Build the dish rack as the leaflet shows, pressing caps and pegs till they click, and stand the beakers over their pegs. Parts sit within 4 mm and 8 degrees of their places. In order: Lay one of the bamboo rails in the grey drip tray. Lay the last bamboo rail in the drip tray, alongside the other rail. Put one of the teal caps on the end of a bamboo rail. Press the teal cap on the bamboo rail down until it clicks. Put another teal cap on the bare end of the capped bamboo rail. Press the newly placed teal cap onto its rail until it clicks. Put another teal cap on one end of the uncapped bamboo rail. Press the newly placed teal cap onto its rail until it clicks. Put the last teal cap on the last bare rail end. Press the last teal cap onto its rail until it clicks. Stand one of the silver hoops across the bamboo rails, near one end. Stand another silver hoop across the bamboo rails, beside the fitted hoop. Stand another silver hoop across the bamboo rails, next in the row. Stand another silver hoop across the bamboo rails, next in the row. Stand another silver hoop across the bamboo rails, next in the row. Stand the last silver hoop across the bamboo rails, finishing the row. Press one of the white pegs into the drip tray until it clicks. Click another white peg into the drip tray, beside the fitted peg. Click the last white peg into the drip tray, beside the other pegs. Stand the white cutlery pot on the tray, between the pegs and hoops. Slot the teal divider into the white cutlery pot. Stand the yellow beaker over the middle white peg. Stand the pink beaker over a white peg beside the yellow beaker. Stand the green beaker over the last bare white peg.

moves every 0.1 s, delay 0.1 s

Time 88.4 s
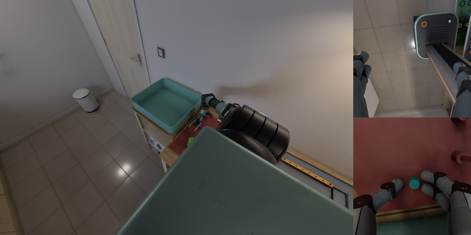C551 R552700405500600500426500433028t500477646i512522647m488522647e561604335 L439684196506600499575496566126t500575645i512426647m488426647e487608138 E450551

hold
Rt500505500i500495500m500496500
Rt500506500i500494500m500495500
Rm500495500
Rt500506500i500494500m500495500
Rt500506500i500494500m500495500
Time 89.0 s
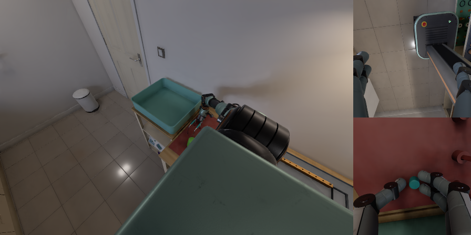C551 R552700405500600500426500433018t500482646i512517647m488518647e561604335 L439684196506600499575496566126t500575645i512426647m488426647e487608138 E450551

Rt500506500i500494500m500495500
Rt500506500i500494500m500495500
Rt500501500i500494500m500499500
Rt500503499i500498499m500498499
Rt500506497i500496498m500495498
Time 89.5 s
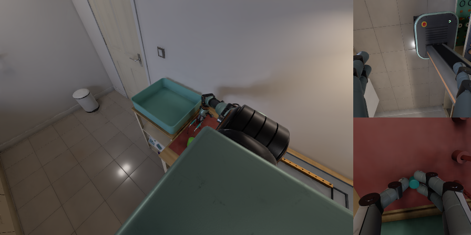C551 R552700405500600500426500433009t500487647i512511648m488514647e561604335 L439684196506600499575496566126t500575645i512426647m488426647e487608139 E450551

Rt500508496i500496497
Rt500506497i500497498
Rt500505498
hold
hold
